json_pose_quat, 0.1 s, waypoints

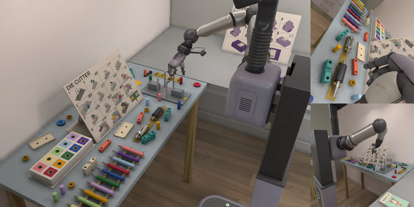R 420 -152 187, 0 0 -100, 36 93 0, 61, tips 13 -11 103, 13 89 104, 5 37 66, -8 33 59. Base. Camera -109 1080 1007, 37 -72 -59, -89 -46 0
{"arm": {"position": [0.420, -0.152, 0.187], "rotation": [0.000, 0.185, 0.983, 0.002], "gripper": 0.061, "thumb": [0.013, -0.011, 0.103], "index": [0.013, 0.089, 0.104], "middle": [0.005, 0.037, 0.066], "ring": [-0.008, 0.033, 0.059]}, "base": [0.000, 0.000, 0.000]}

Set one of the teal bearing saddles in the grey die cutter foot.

{"arm": {"position": [0.421, -0.150, 0.187], "rotation": [0.002, 0.185, 0.983, 0.001], "gripper": 0.058, "thumb": [0.013, -0.008, 0.104], "index": [0.013, 0.086, 0.105], "middle": [0.005, 0.037, 0.063], "ring": [-0.009, 0.034, 0.055]}}
